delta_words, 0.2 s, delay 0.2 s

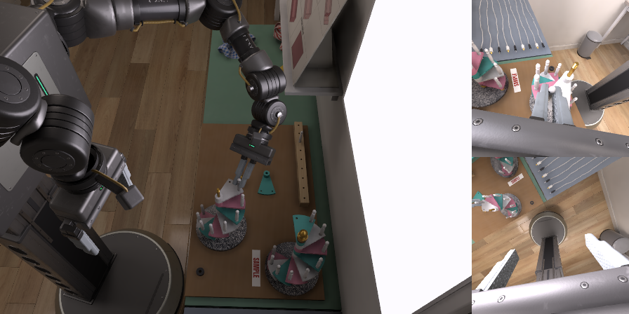R -210 565 278, 0 100 0, -29 0 -96, 110. L 4 906 543, -38 62 -69, -87 0 49, 8. Base. Camera 1140, -1 82 57, 100 1 0

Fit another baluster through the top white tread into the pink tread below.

R right 0 L right 0 tipaway 0 open 16 B500500500
